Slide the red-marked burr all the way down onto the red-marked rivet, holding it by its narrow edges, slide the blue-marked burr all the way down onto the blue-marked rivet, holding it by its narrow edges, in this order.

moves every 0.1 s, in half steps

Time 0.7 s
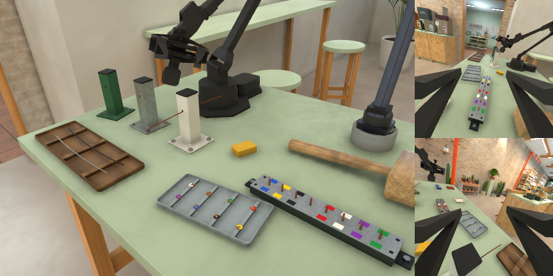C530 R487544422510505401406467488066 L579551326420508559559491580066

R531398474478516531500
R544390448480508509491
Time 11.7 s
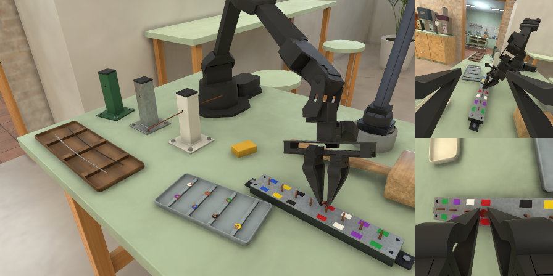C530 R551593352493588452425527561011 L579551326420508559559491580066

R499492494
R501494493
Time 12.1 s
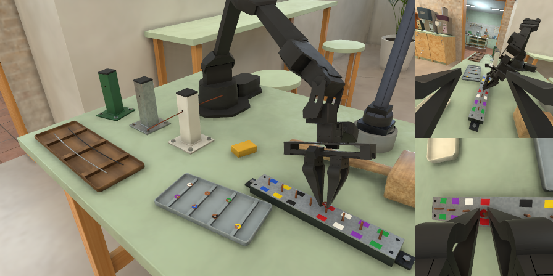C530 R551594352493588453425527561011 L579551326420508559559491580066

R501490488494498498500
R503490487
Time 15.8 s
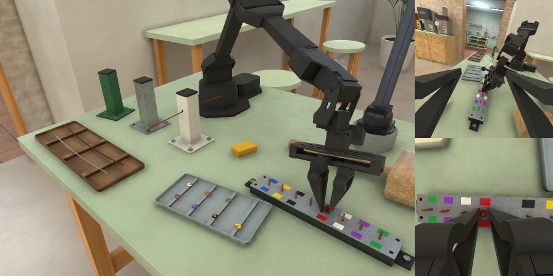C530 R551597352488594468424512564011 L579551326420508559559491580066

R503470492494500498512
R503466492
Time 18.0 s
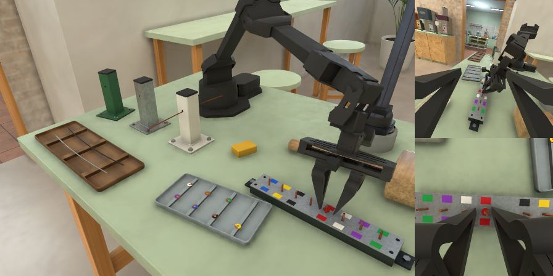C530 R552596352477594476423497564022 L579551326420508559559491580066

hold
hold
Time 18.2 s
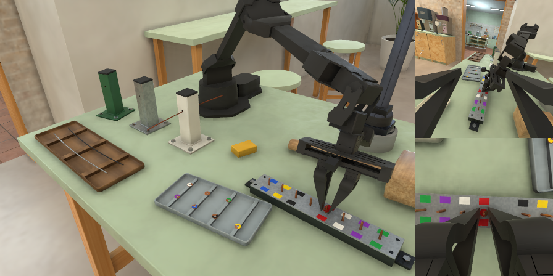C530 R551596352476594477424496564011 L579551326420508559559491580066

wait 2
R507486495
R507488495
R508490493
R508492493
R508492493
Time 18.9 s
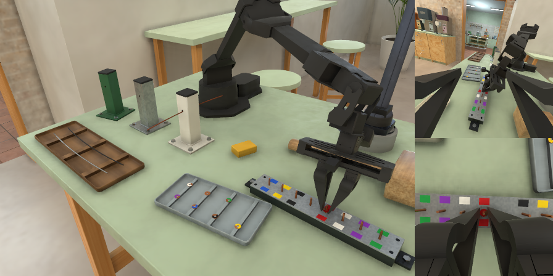C530 R551596352476594477424496564011 L579551326420508559559491580066

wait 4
R505480494494500498500
R501472496494500498512
R501470496
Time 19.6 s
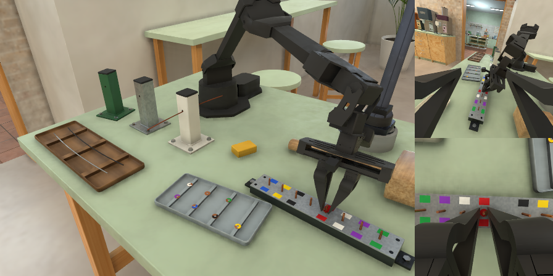C530 R551596352476594477424496565013 L579551326420508559559491580066

R501468496
hold
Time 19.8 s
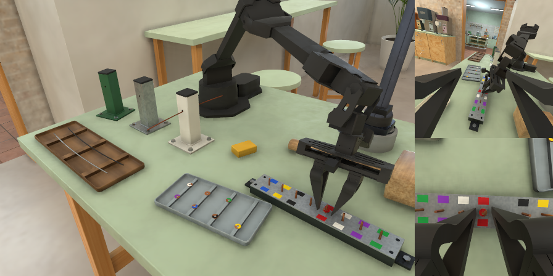C530 R551597352476594477424496565023 L579551326420508559559491580066

R501462493
R503450490492500497500
R500436487491500495500
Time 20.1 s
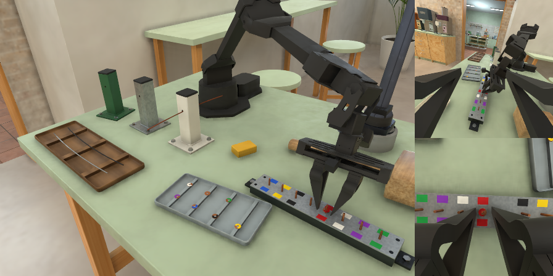C530 R551597352476594478424496564023 L579551326420508559559491580066

R490422490
R472414493491502495500
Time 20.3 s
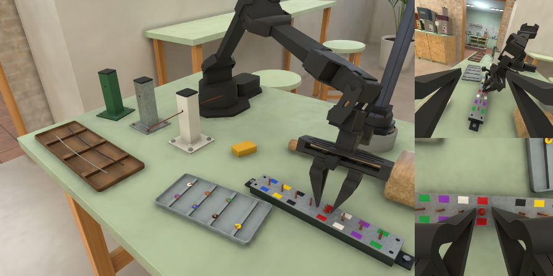C530 R551594352476594477423496564023 L579551326420508559559491580066

R439410500490502497500
R405420507492500497500
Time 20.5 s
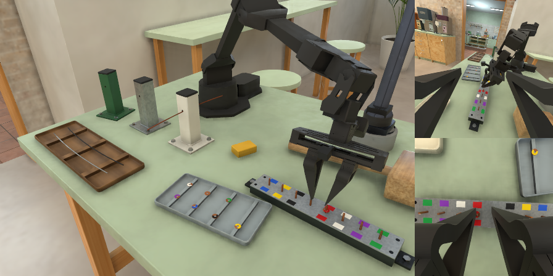C530 R546590353476594477423496564023 L579551326420508559559491580066

R383430509
R372440511491500495500
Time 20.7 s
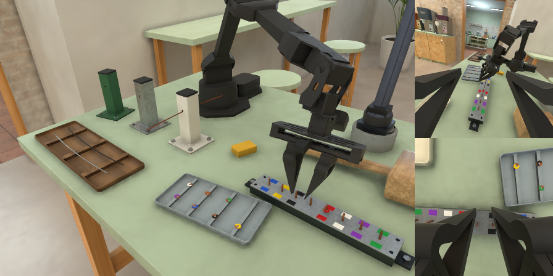C530 R537587354476595477423496564023 L579551326420508559559491580066

R369452514
R374460518
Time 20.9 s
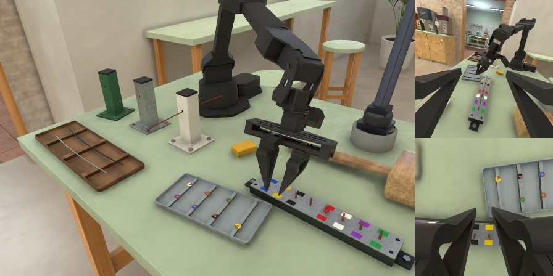C530 R526586356477595477423497564023 L579551326420508559559491580066

R375466519492498497500
R375470519
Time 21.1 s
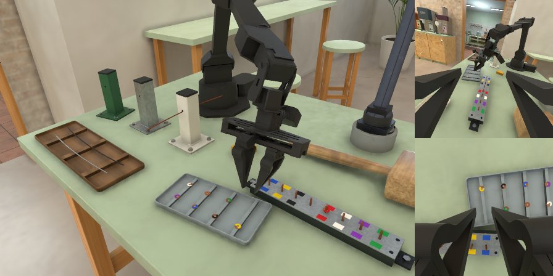C530 R518586357477595477423497563023 L579551326420508559559491580066

R375478516
R378488513494500498500
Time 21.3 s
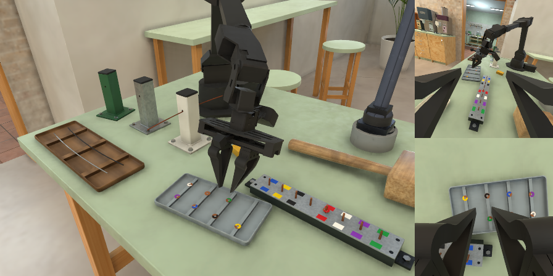C530 R505587360478595477422497563023 L579551326420508559559491580066

R399510512496500499500
R423528510498500499500
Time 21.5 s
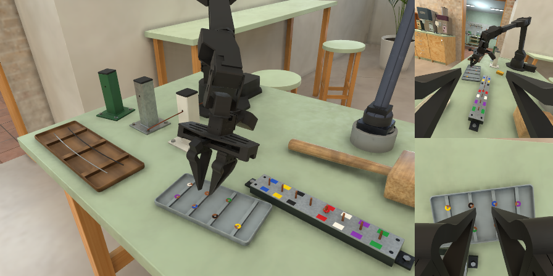C530 R497590361478595478422497563023 L579551326420508559559491580066

R457528507
R480524502
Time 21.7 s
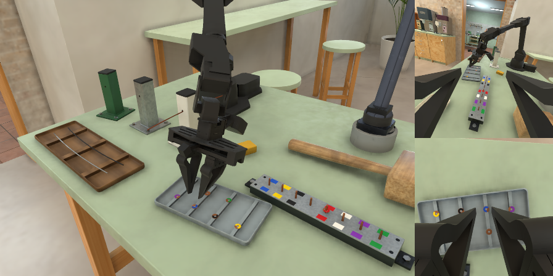C530 R493593362478595478422497563023 L579551326420508559559491580066

R493518499
R500508497
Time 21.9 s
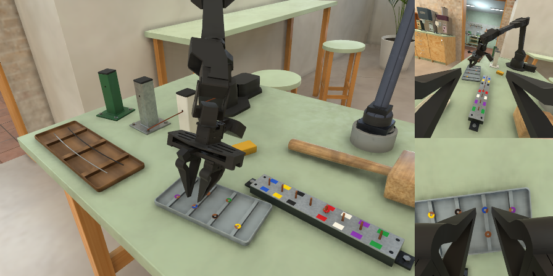C530 R493595362479595478422497563023 L579551326420508559559491580066

hold
hold
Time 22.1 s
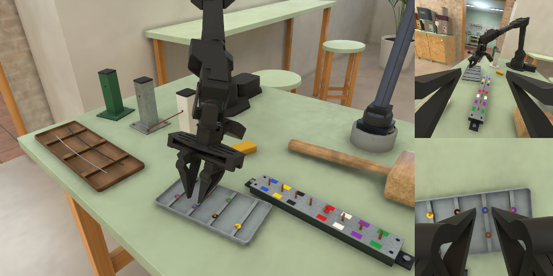C530 R493595362479595478422497563023 L579551326420508559559491580066

hold
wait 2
R497500498500500500500
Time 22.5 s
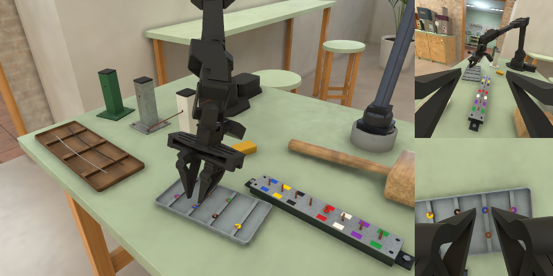C530 R493595362479595478422497563023 L579551326420508559559491580066

R497506498
R494512498502498501500
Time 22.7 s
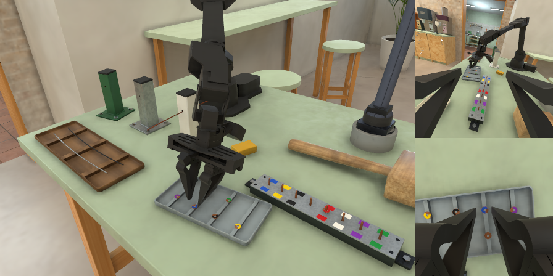C530 R493597362479595479422497563023 L579551326420508559559491580066

R495514496500498503500
R492512497500498503500
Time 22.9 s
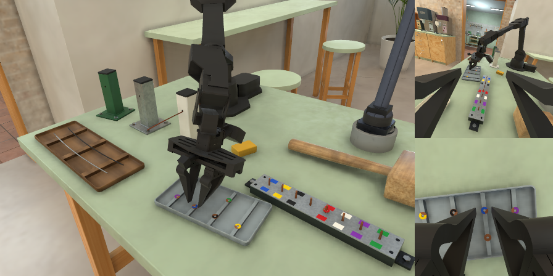C530 R493598362479595479422496562023 L579551326420508559559491580066

R494510495
R495504496
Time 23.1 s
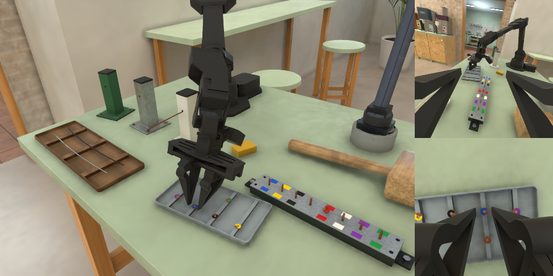C530 R493600362478596480421495562023 L579551326420508559559491580066

R495500496499500502500
hold
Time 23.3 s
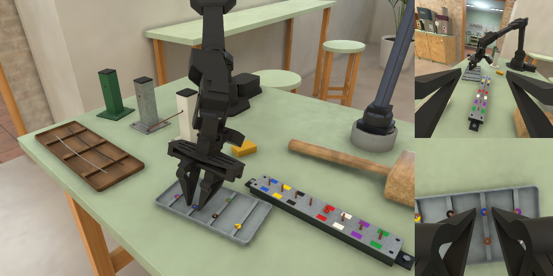C530 R492600362478596480421495561023 L579551326420508559559491580066

R495496496
hold
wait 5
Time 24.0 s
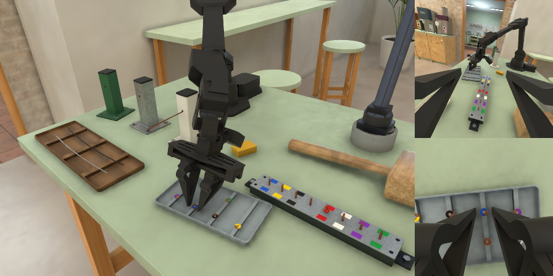C530 R492600362478596480421495561023 L579551326420508559559491580066

R495494493496498502477
hold
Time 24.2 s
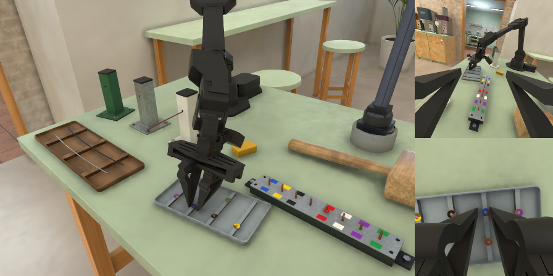C530 R492600362478595480421495561013 L579551326420508559559491580066

hold
hold
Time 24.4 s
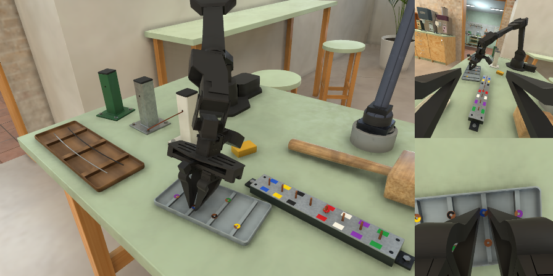C530 R492600362478595479421495561011 L579551326420508559559491580066

R497494498499500502500
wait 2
R496468492494500501500
R499446489490500500500
R508428493
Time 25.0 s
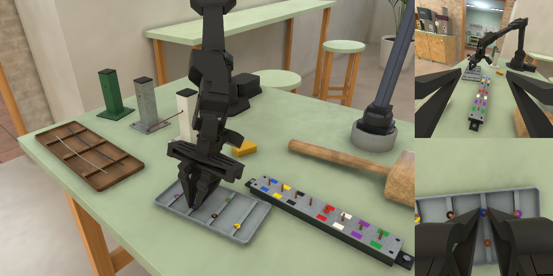C530 R492600362477595480421494561011 L579551326420508559559491580066

R522412497487502500500
R555408505483502499500
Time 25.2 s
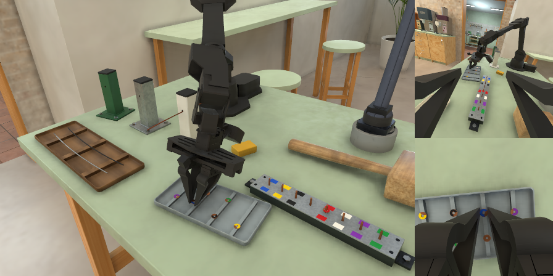C530 R492598362477595479421495561011 L579551326420508559559491580066

R590414515478502495500
R617424523475502496500
